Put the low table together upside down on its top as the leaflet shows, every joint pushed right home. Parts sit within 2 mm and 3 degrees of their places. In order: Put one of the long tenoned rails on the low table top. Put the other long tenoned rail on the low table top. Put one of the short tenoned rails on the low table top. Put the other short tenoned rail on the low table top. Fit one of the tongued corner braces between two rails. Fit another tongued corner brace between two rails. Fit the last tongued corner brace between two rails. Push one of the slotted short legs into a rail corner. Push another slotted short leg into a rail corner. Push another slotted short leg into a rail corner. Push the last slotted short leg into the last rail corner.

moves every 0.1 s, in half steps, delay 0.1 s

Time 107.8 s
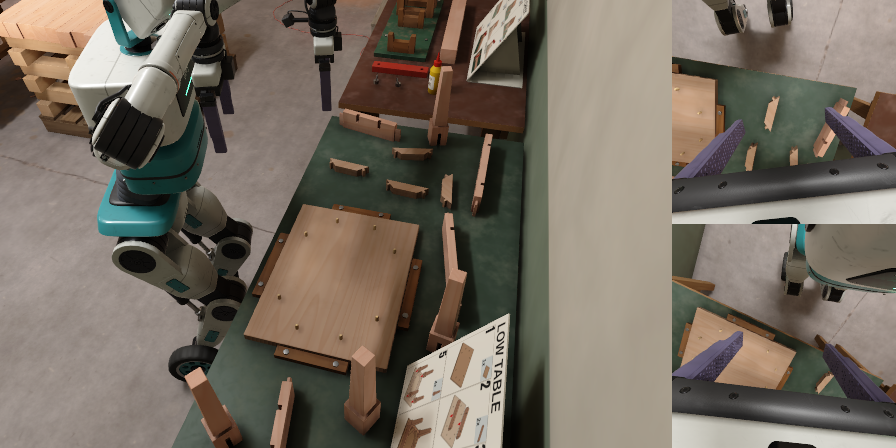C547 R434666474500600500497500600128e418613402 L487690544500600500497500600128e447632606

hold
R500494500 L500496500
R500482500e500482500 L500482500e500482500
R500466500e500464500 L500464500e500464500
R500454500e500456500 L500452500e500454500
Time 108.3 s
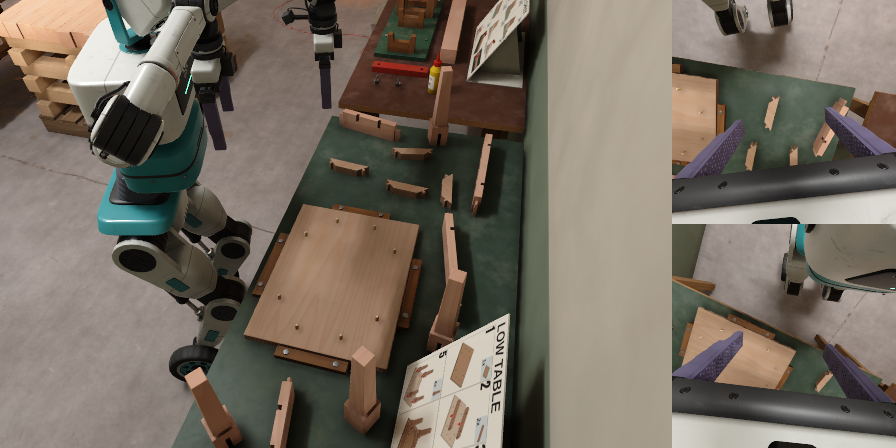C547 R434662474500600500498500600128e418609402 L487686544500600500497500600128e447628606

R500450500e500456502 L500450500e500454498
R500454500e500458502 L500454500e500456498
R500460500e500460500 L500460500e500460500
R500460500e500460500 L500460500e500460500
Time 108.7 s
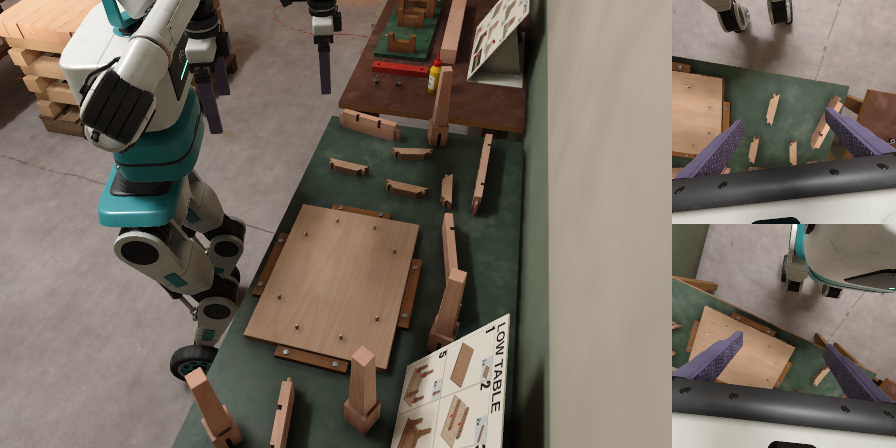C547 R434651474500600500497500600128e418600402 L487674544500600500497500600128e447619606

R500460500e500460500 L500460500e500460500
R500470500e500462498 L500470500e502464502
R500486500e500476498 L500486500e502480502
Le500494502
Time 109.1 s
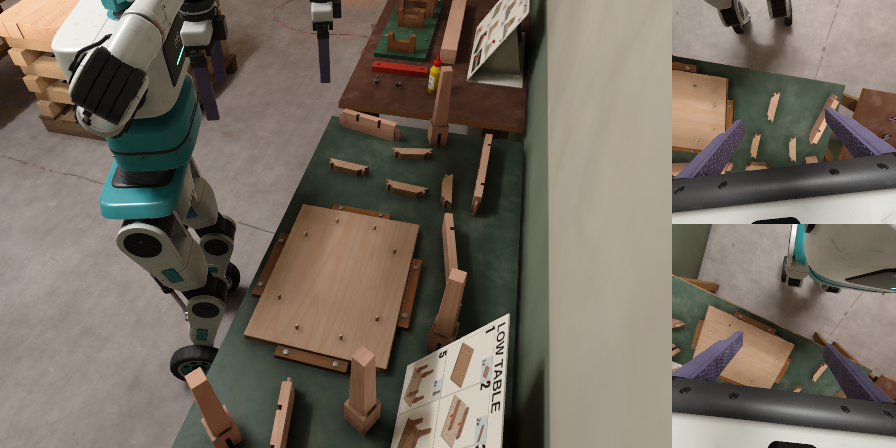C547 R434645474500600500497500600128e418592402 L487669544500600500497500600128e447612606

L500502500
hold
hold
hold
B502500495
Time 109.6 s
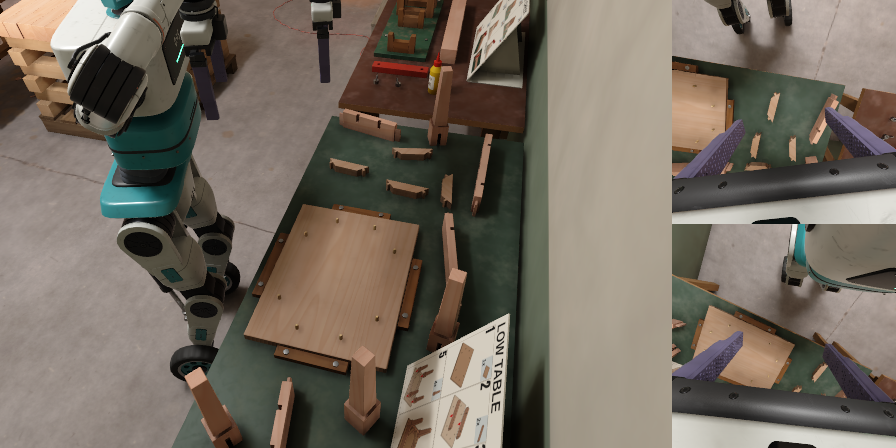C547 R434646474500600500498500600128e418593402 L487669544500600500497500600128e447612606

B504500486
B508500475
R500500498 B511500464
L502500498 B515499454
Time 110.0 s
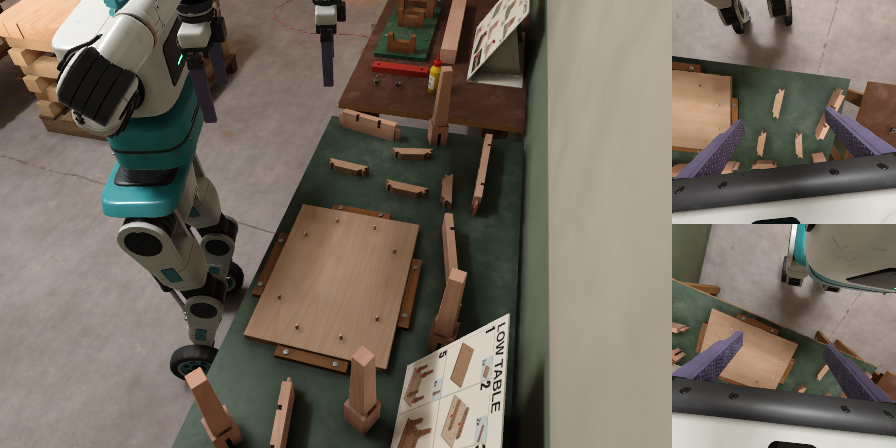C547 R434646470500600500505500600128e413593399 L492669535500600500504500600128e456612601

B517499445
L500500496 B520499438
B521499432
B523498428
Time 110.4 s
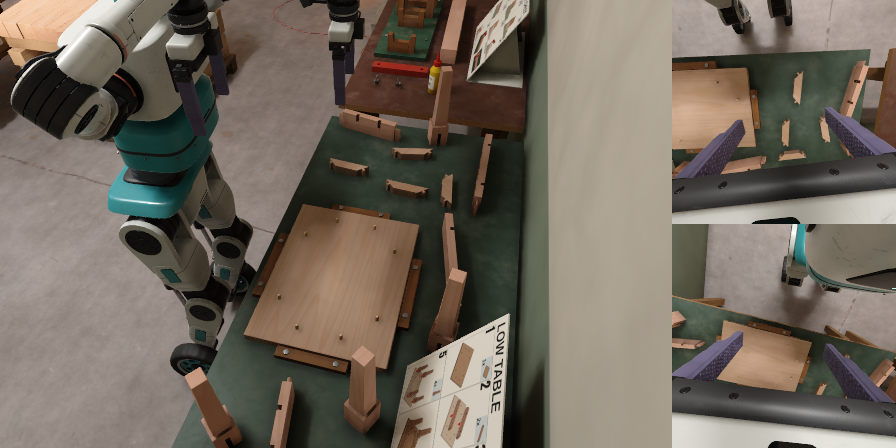C547 R433646458500600500523500597128e399593392 L502669511500600500522500597128e479612582

R498500498 B524498424
L500500498 B524498422
B524498422
B524499424
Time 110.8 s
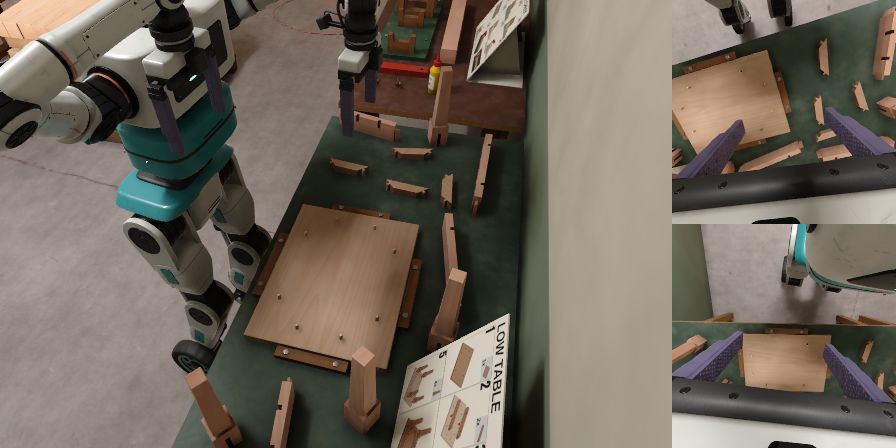C547 R428646443500600500545500589128e380593387 L508669479500600500545500589128e502612553

B523499427
B522499431
B520498437
R500500500 B517499444
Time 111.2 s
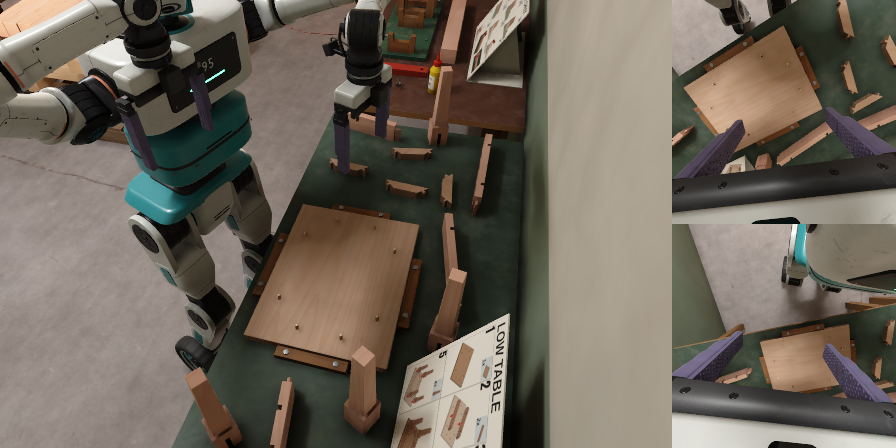C547 R421646432500600500563500578128e362593387 L507669450500600500563500578128e517612524

B514499453
B512500462
L502500504 B509500473
R502500500 L502500502 B505500484
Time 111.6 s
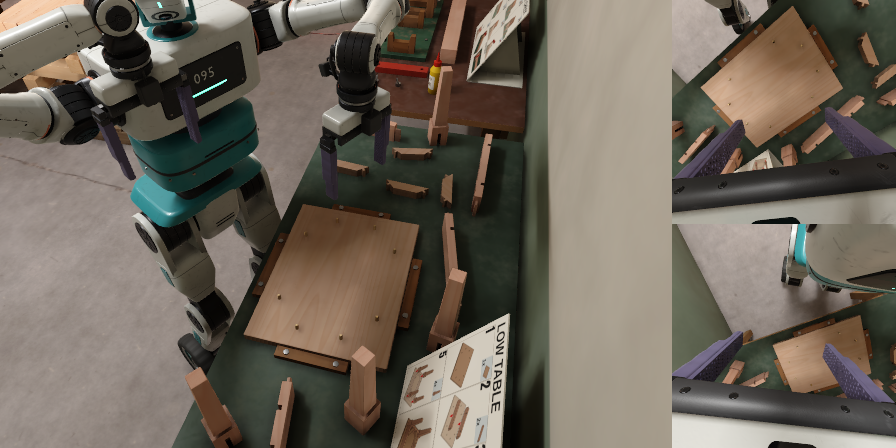C547 R416646426500600500572500569128e352593389 L504670433500600500572500570128e522612506

R502500502 B502500494
L500498502
hold
hold
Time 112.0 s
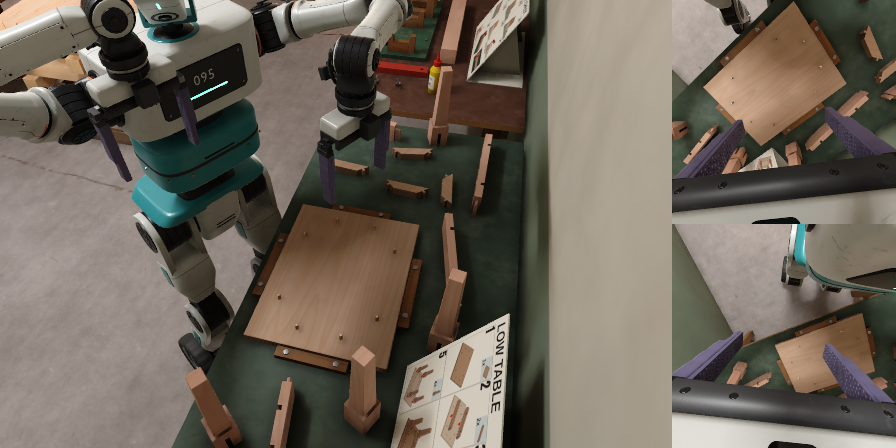C547 R416646426500600500573500569128e352593389 L504669433500600500572500569128e523612505

hold
L510506508500484500460
L521512521500466500460
L535518532500448500460
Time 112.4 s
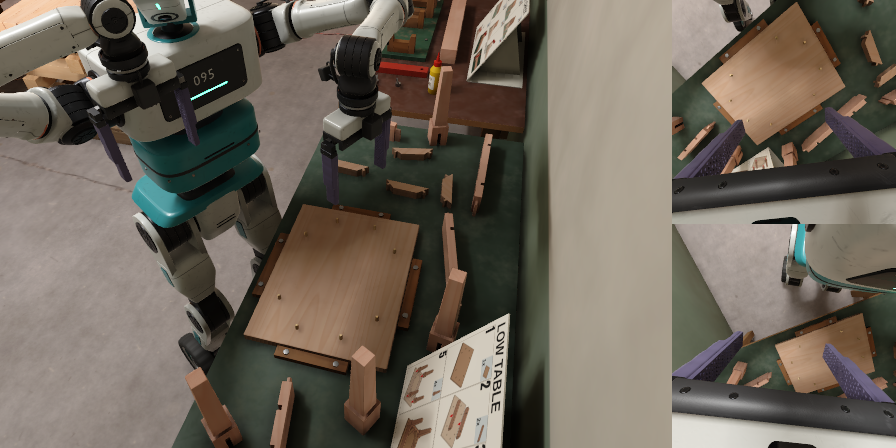C547 R416646426500600500573500569128e352593389 L506671435500600500563500578128e524612507

L540522538500434500500
L544524542500428500460
L544526542500428500460
L544524542500428500460e512504549
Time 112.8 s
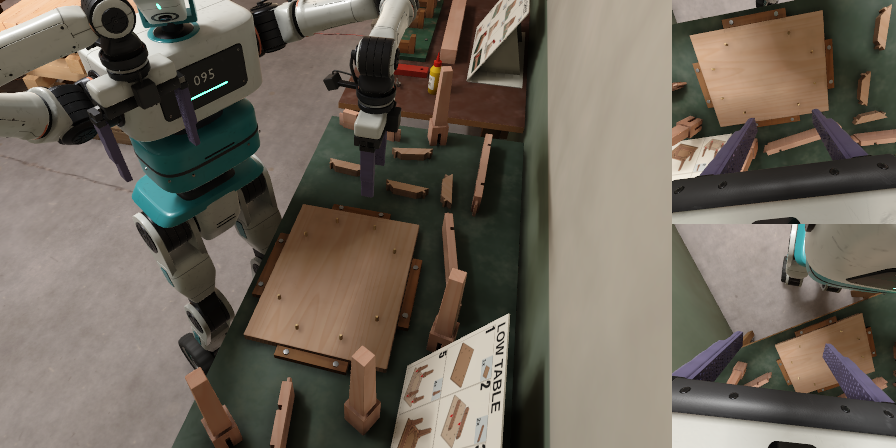C547 R416646426500600500573500569128e352593389 L516677445500600500509500600087e528615517

L544524542500428500460e510504549
L544524542500428500468e508506546
L544526542502428500500
L544524542500428500500
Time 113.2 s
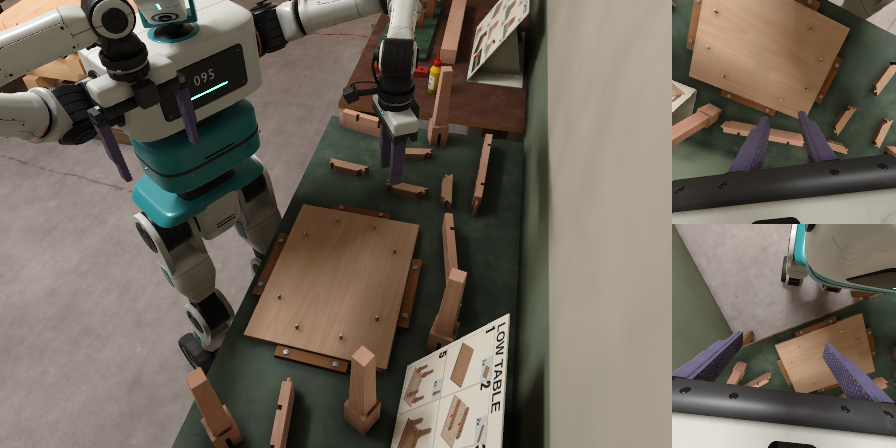C547 R416646426500600500573500569128e352593389 L525681453500600500461500592046e530616528

L544524542500428500500
L544524542500428500500
L544526542500428500500
L544524542500428500500e500508538
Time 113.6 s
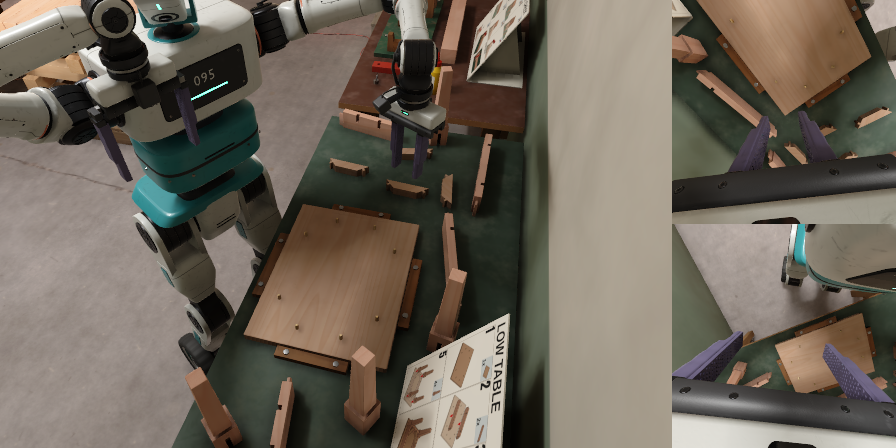C547 R416646426500600500573500569128e352593389 L536688463500600500415500553046e531619537

L546524542500428500500e498504538
L544524542500428500500
L544524542500428500500
L544524542500428500500
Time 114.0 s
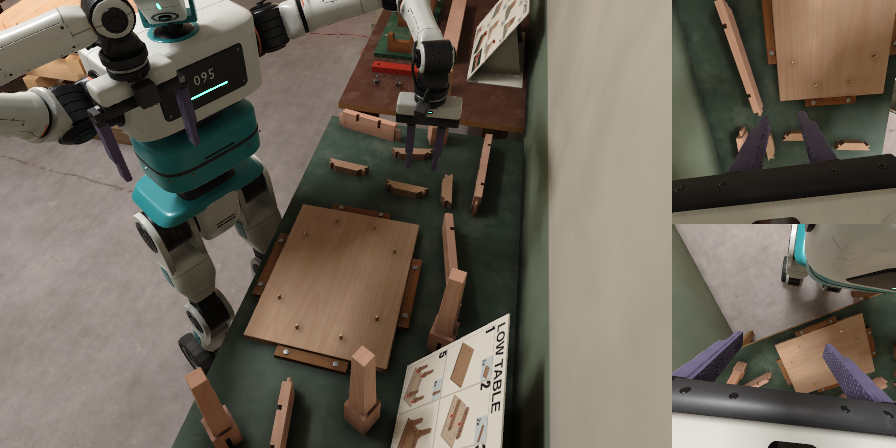C547 R416646426500600500573500569128e352593389 L545692471499600500400499507046e531621545

L544524540500428498500
L544526542502428498500
L544526542502428500500
L544524542500428500500
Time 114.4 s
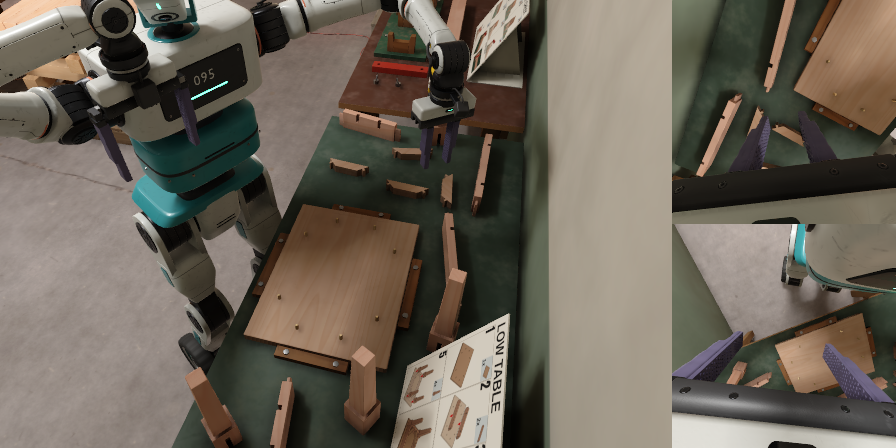C547 R416646426500600500573500569128e352593389 L554698480500600500412500453046e530625551

L544524542500428500500e495504522
L544524542500428500500
L544524540500428498500
L544524542500428498500
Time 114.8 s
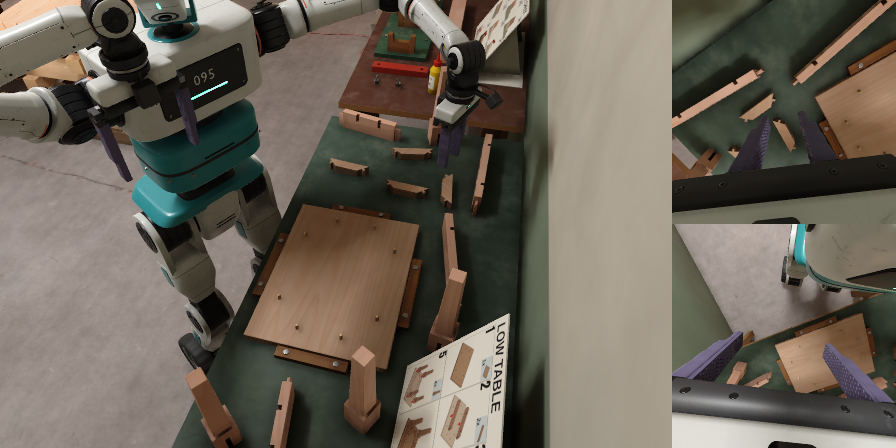C547 R416646426500600500573500569128e352593389 L564703489500600500449500414046e530627555

L544524542500428500500
L546524542500428500500
L544526540500428498500
L544526542502428498500
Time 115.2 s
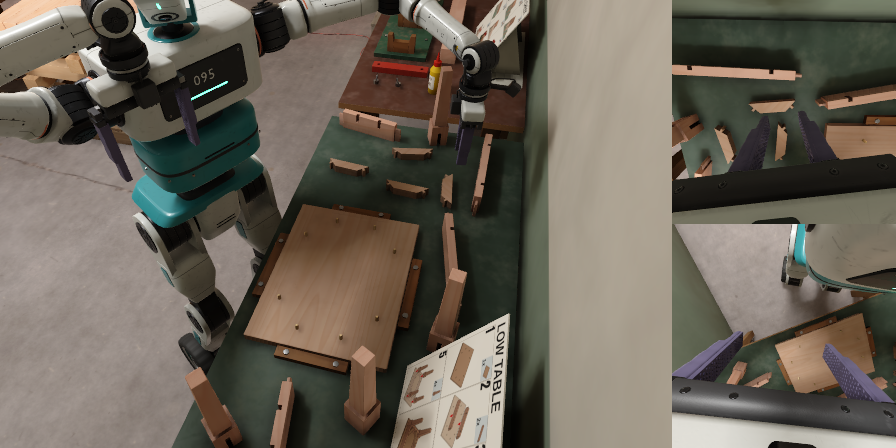C547 R416646426500600500573500569128e352593389 L574709499500600500502500400046e529629558

L544524542502428500500
L544524540500430500500e500504498
L544526540500430498500e502502494
L544528542500428498500
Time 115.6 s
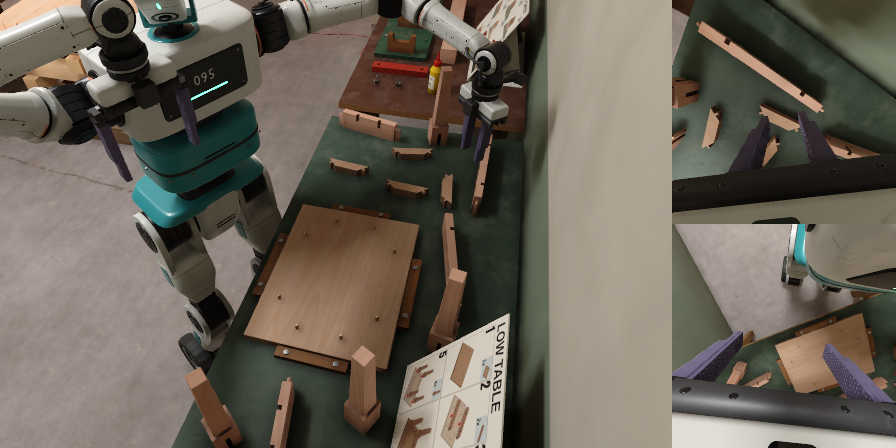C547 R416646426500600500573500569128e352593389 L584714508500600500554500416046e530631557

L544532542500428500500
L544536542500428500500
L542540540502432498500
L533540530502450498500
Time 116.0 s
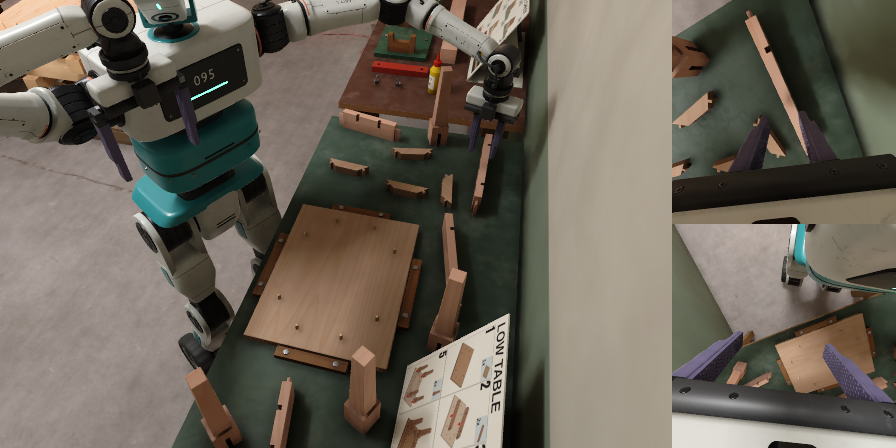C547 R416646426500600500573500569128e352593389 L594723518500600500592500460046e531635553

L519536517500470498500
L510522506500486498500
hold
L500500500500500500500
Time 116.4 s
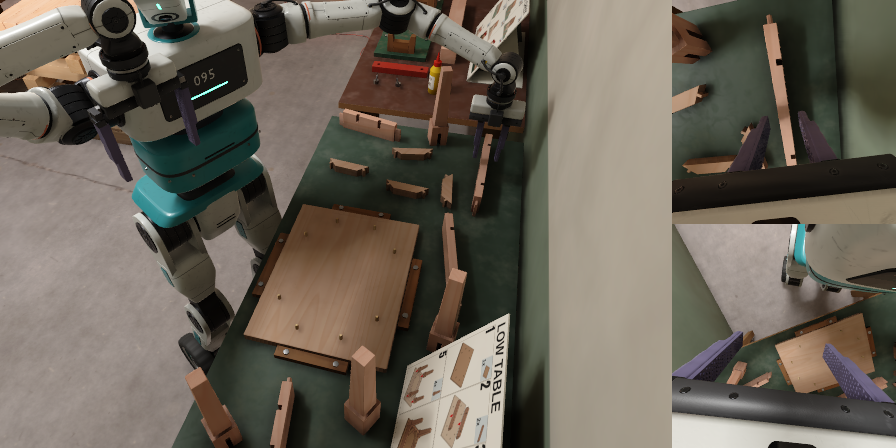C547 R416646426500600500573500569128e352593389 L596727519500600500595500470046e532637551

hold
hold
L500518502
L500536502
L500552500
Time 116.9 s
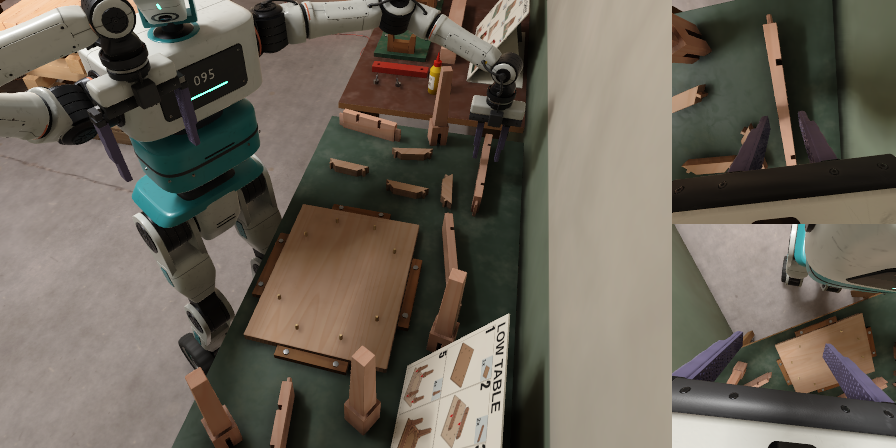C547 R416646426500600500573500569128e352593389 L596730519500600500595500469046e532639550

L500558500500500500482
L502554500
L502544500
L500526500
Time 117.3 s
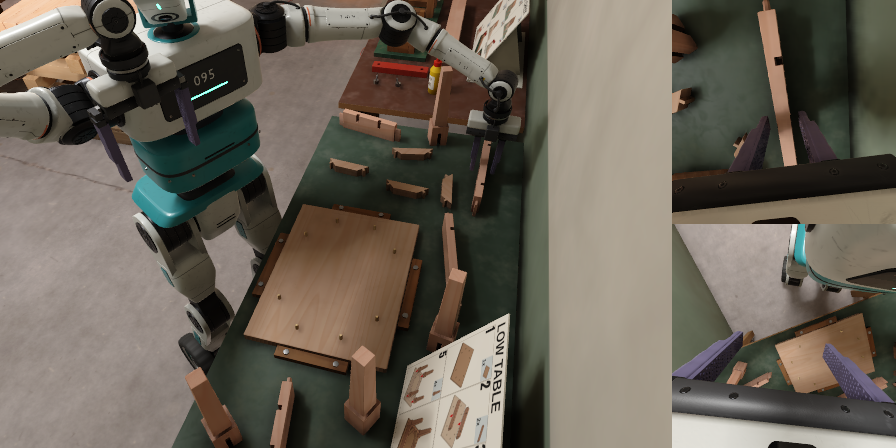C547 R416646426500600500573500569128e352593389 L596741519499600500595501469046e532646545

hold
hold
L500498502500500500472
hold
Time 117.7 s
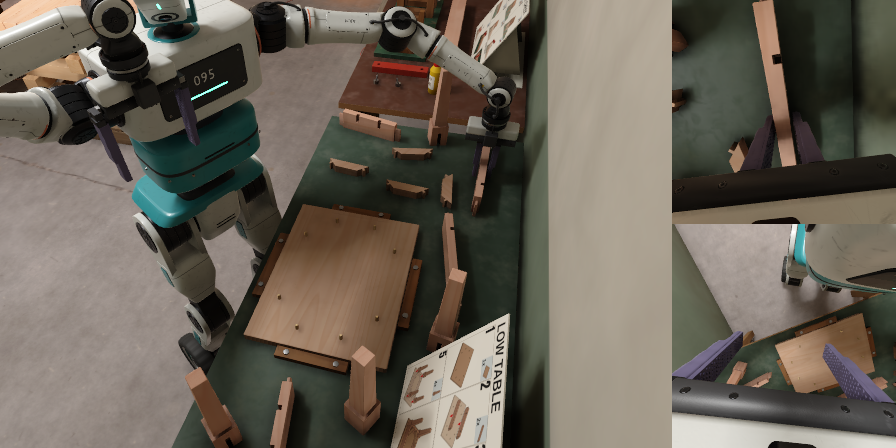C547 R416646426500600500573500569128e352593389 L596744519500600500595500469020e532646545

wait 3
L500500500
hold
hold
L500478498500502500500
L496454496500504500500
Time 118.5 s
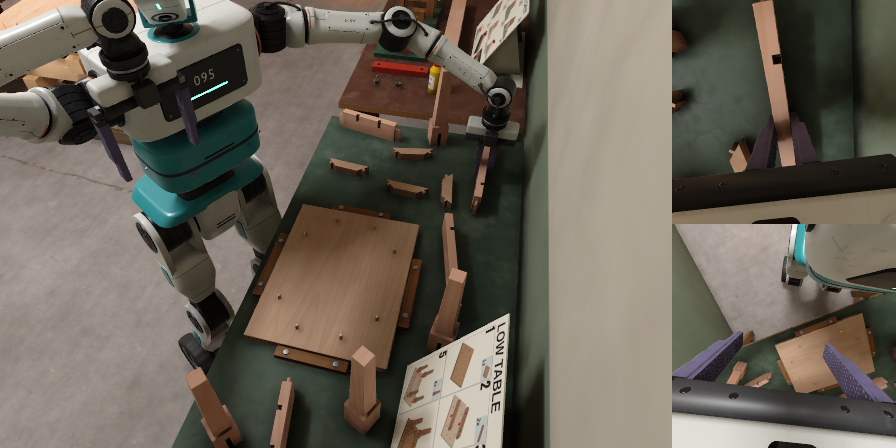C547 R416646426500600500573500569128e352593389 L596742519500600500595500469020e532645546

L487426483500514500500
L475410471500528500500
L462414450498544500500e495452528
L451434438500558502500e493460516
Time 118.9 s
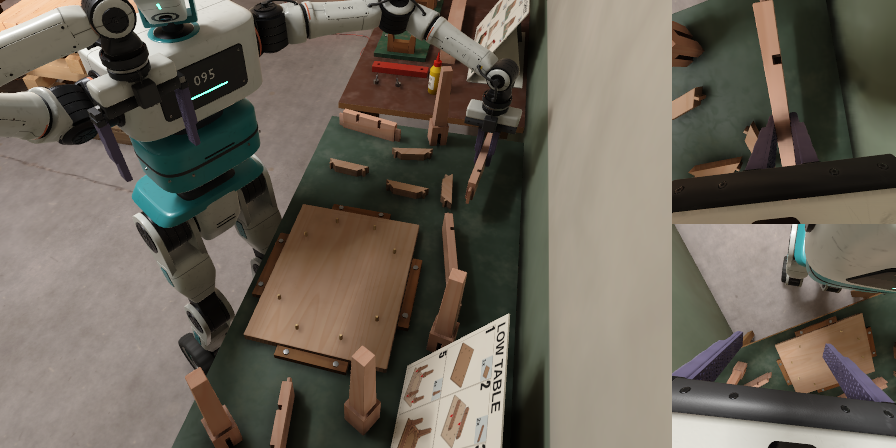C547 R416646426500600500573500569128e352593389 L591725513501600500587499450020e531635553

L443456429500566502500
L442474425500570502500
L440486423500572500500
L440492421500570500500
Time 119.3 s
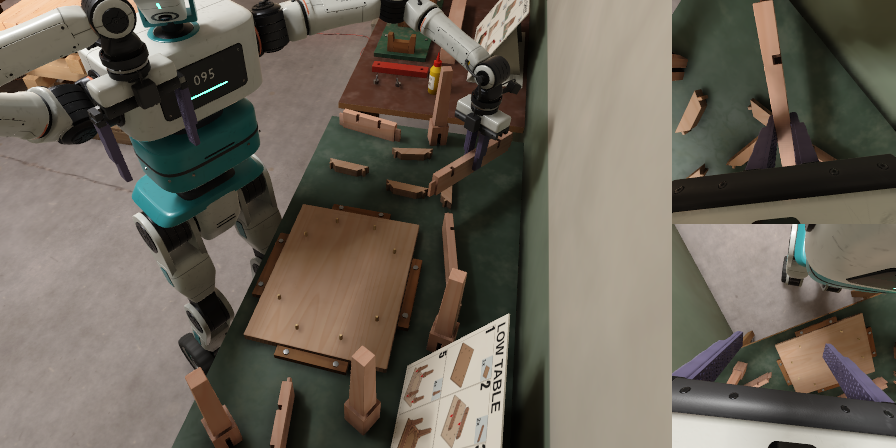C547 R416646426500600500573500569128e352593389 L578718497500600501549500413020e531631552

L440496421498570502500
L440498423500570502500
L442500423500570500500e506490458
L442500423500572500500
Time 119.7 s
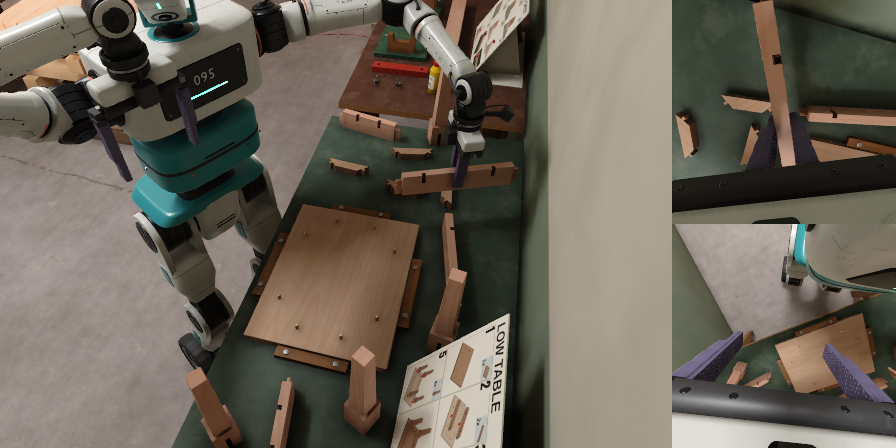C547 R416646426500600500573500569128e352593389 L565718480500600501497501400020e532630544

L440498423498572500500
L440498423498570502500
L440498425500570502500
L440498425500570500500
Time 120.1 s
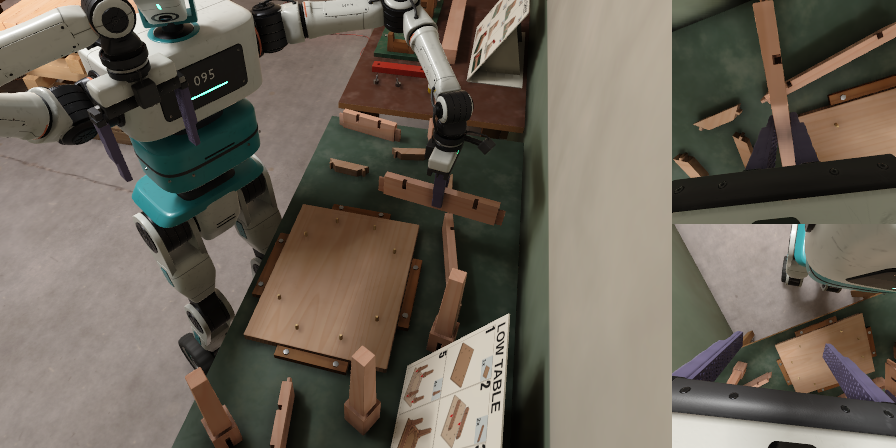C547 R416646426500600500573500569128e352593389 L552718464500600500445500416020e533630533

L442498423498570500500
L442498423498570500500e493494432
L442500423500570500500e489498429
L442502423500572500500e485502427
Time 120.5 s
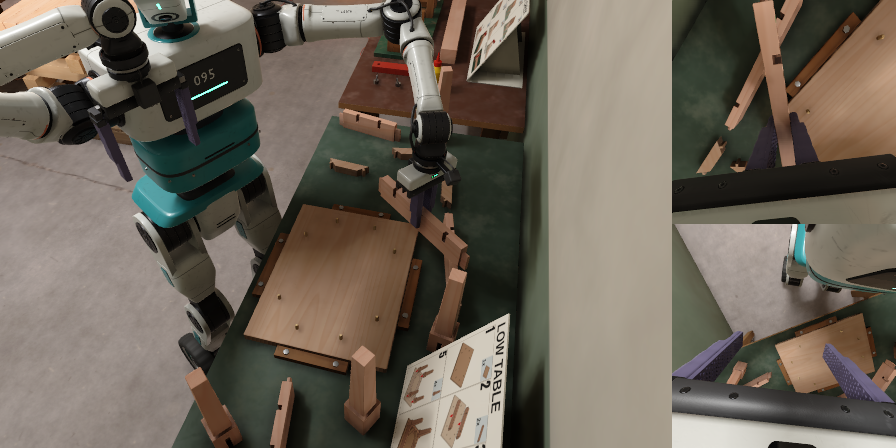C547 R416646426500600500573500569128e352593389 L539718447500600500410500456020e531629518

L440510425500572500500e483512431
L442516425498570500500e479516429
L443532427498566500500
L451546436498560500500
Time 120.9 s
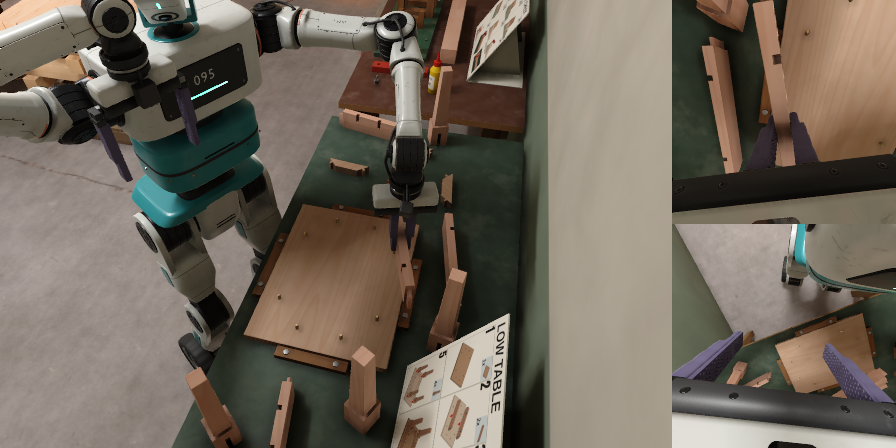C547 R416646426500600500573500569128e352593389 L526723430500600500400500509020e527633502

L468550458498540500500
L485544481500518500500
L496526494
hold
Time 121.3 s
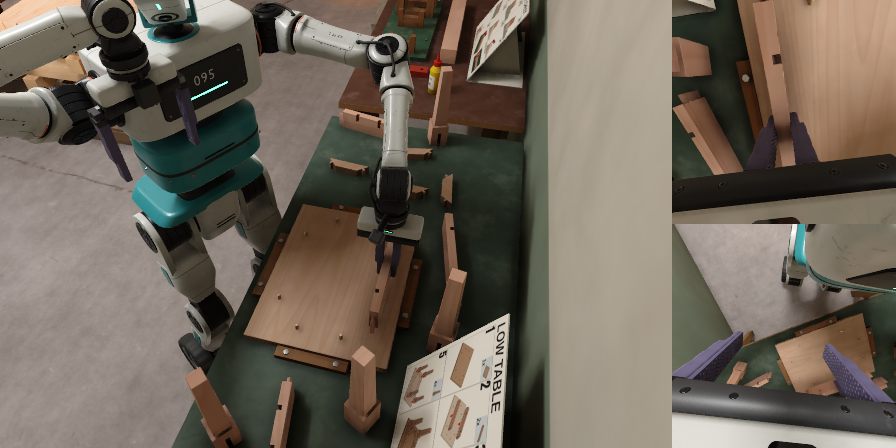C547 R416646426500600500573500569128e352593389 L521732424500600500404500528020e523639495

hold
hold
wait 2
L500504500
L500512500500502500500
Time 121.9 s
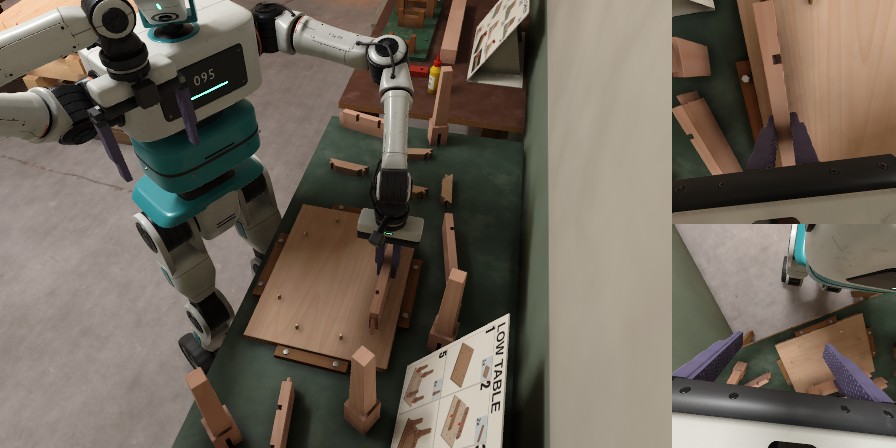C547 R416646426500600500573500569128e352593389 L521733424500600500404500527020e523639495

L498516500
L500516500
L500516500
L500516500
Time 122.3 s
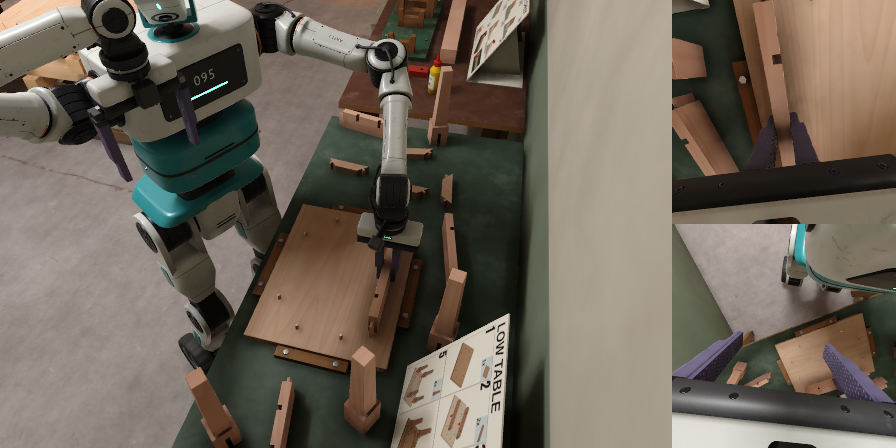C547 R416646426500600500573500569128e352593389 L521736424500600500404500528020e523642495

L500520502
L500520500
L500512500
hold
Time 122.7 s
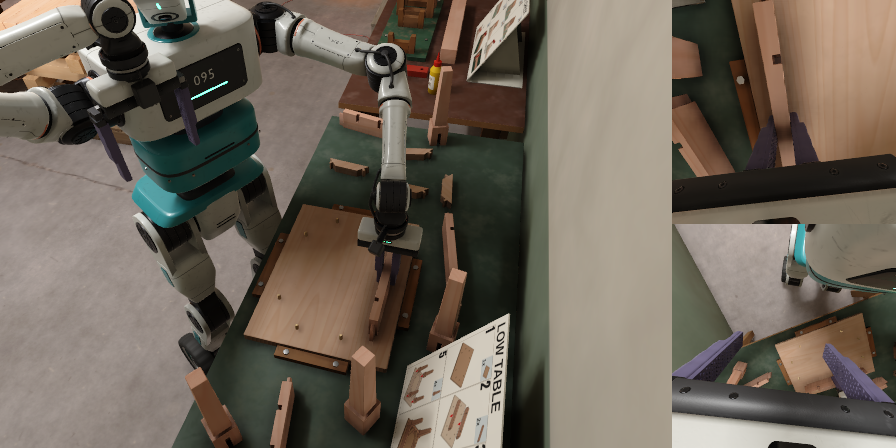C547 R416646426501600500573500569128e352593389 L521739424500600500404500528020e522643494

hold
L498508500500500500520
L500504500500500500524
hold
L500502500
hold
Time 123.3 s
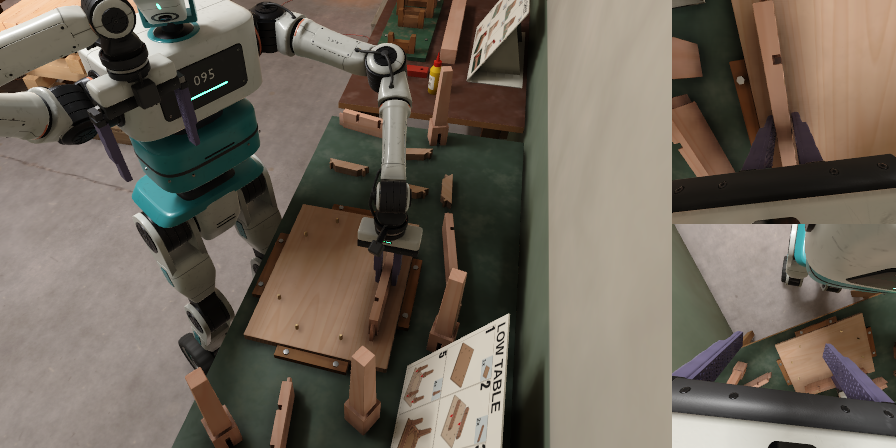C547 R416646426500600500573500569128e352593389 L521739424500600500404500528044e522643494

L500496500
L500480500
L502456502
L514430505500498500500
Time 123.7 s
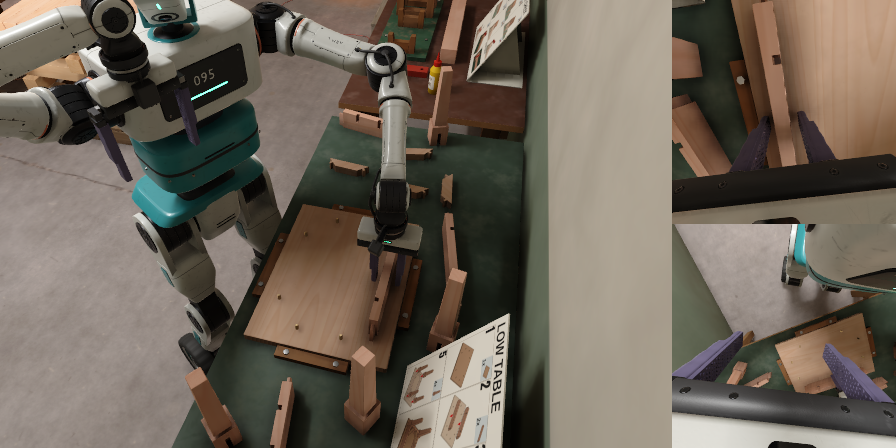C547 R416646426500600500573500569128e352593389 L521734425500600500404500528044e523641495

L530418509500496500503
L559436519500492500500
L587468528500488500500
L601490533500486502500
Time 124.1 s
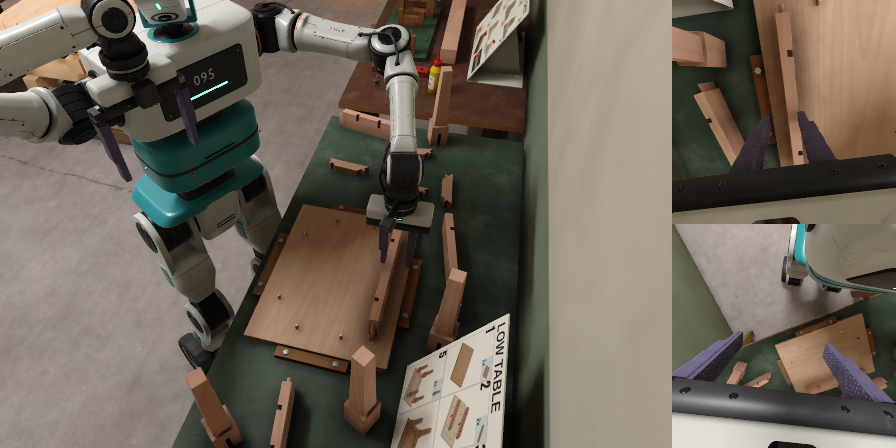C547 R416646426500600500573500569128e352593389 L531721428501600500403501523044e526635501

L601500533500486500500
L601510533500486498500
L595518533500488500500
L569528523500492500500
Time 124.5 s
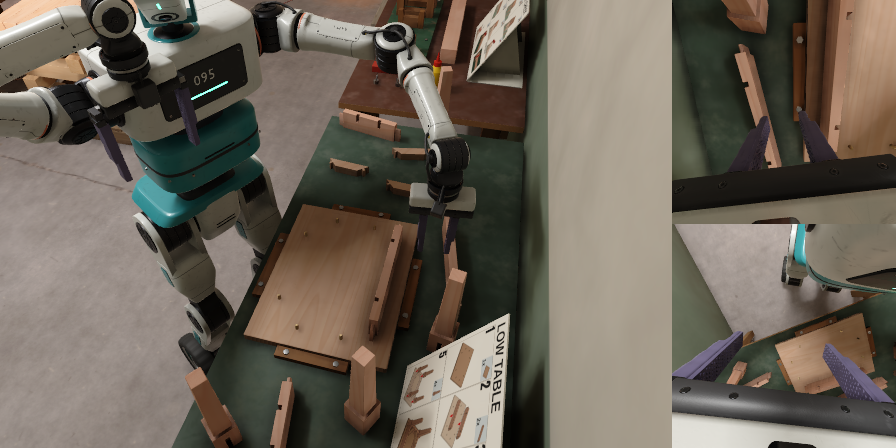C547 R416646426500600500573500569128e352593389 L553722435500600500401500513047e527639503

L539532512500494498500
L518520503
hold
hold
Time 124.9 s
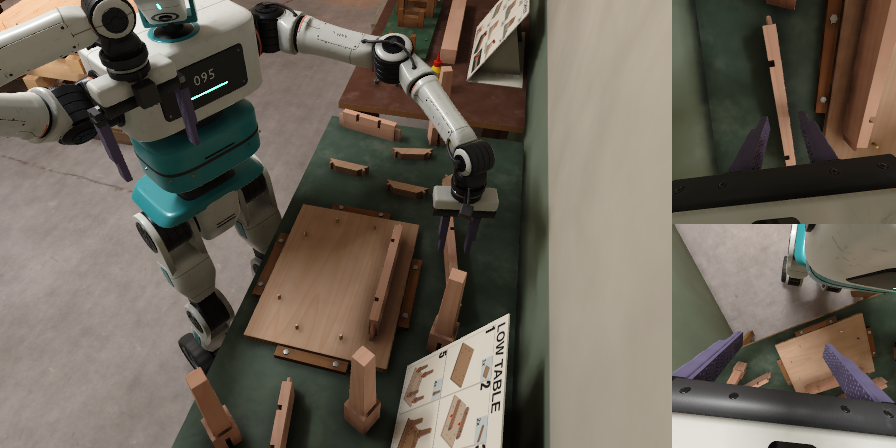C547 R416646426500600500573500569128e352593389 L561727437500600500400500509047e526642502

hold
L500518500
L500538500
L500554498502500500500
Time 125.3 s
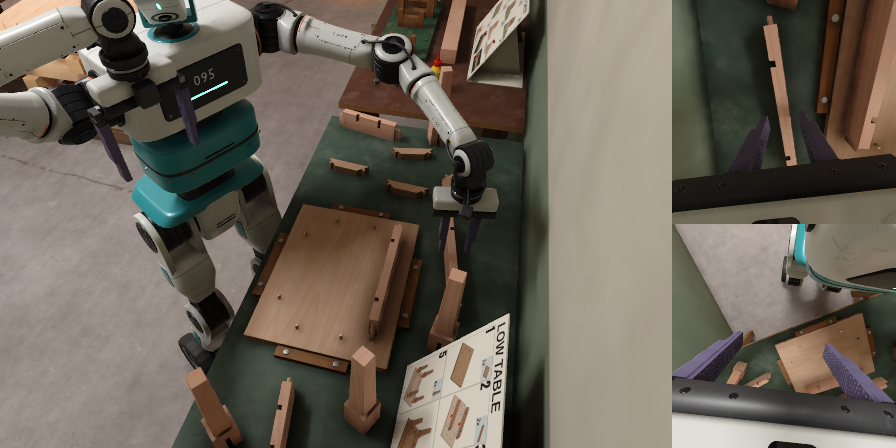C547 R416646426500600500573500569128e352593389 L561730437500600500400500509047e526644501

L500560500502500500481
L498556500
L500544500
L500524500
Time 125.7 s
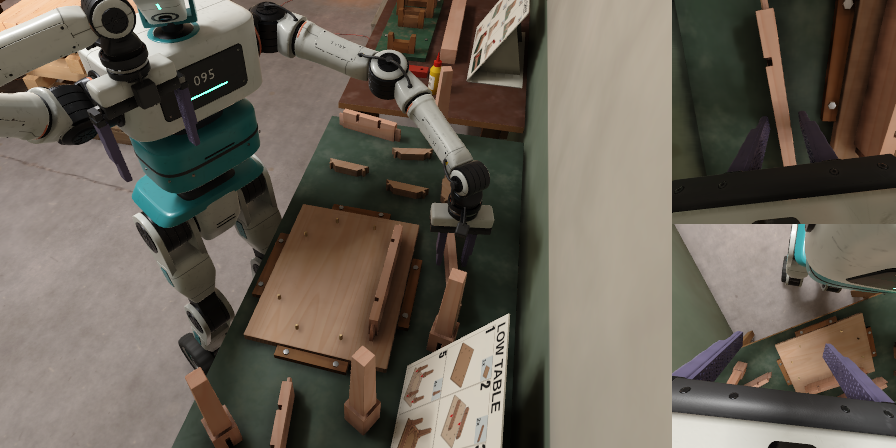C547 R416646426500600500573500569128e352593389 L561742437500600501400500509047e523651497

L502508500
hold
L500500500500500500472
hold
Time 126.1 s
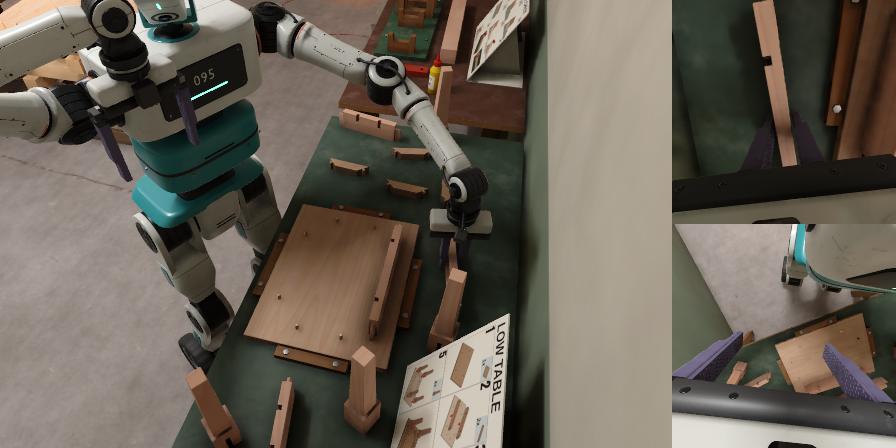C547 R416646426500600500573500569128e352593389 L561744437500600500400500510020e522652497

hold
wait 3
L498478500
L496452500
L488422499e521442529
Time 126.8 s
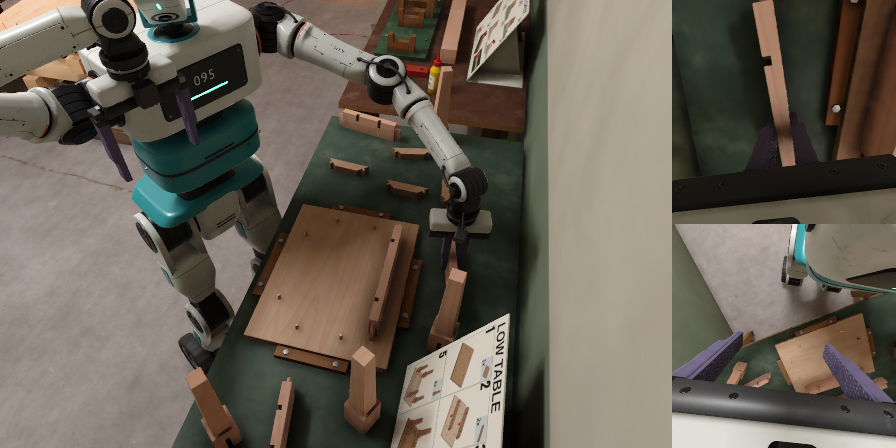C547 R416646426500600500573500569128e352593389 L561741437500600501400500510020e524649499

L472406501500502500500
L452404502500504500500
L432418503500504502500
L412440504500504502500
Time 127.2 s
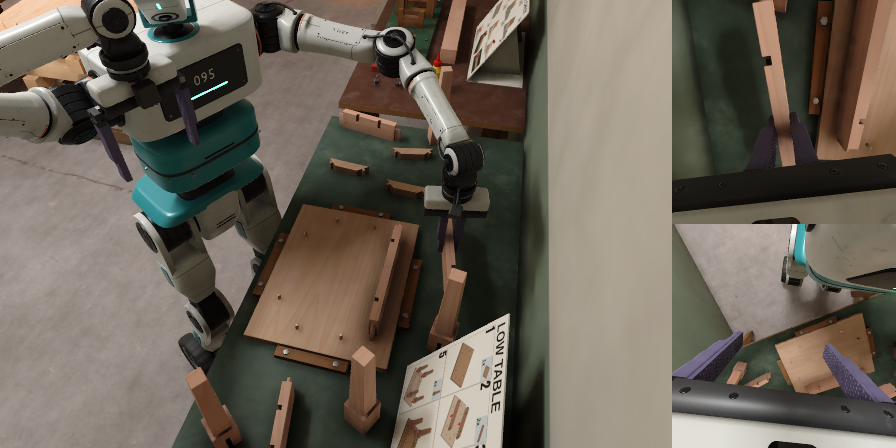C547 R416646426500600500573500569128e352593389 L553722437501600500401501511020e529635507

L400460503502506502500
L394480503502506502500
L390494503502506502500
L388504503500506502500
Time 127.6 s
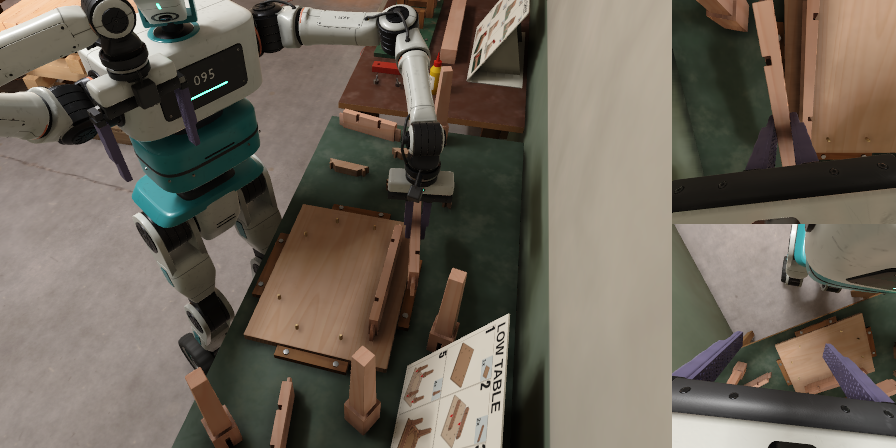C547 R416646426500600500573500569128e352593389 L531715438501600500401501515020e529629511

L390510503500506502500e495492486
L390512503502506502500e491488478
L390510503502508502500
L390512503500508500500
